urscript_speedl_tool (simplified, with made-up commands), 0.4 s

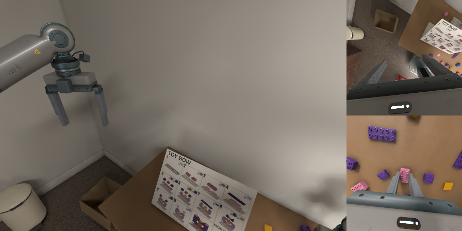R 567 787 242, 0 100 0, -84 0 55, 31. L -303 290 458, 0 100 0, 100 0 -2, 128. Base. Camera 1569, 0 50 86, 100 0 0

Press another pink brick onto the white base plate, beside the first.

right: speedl(in_tool([-0.002, 0.001, -0.049, 0.01, 0.01, 0.00]), a=5)
right: rq_move(255)
left: speedl(in_tool([0.000, 0.000, 0.000, 0.00, 0.00, 0.00]), a=5)
left: rq_move(0)
set_base([0.000, 0.000, 0.000])
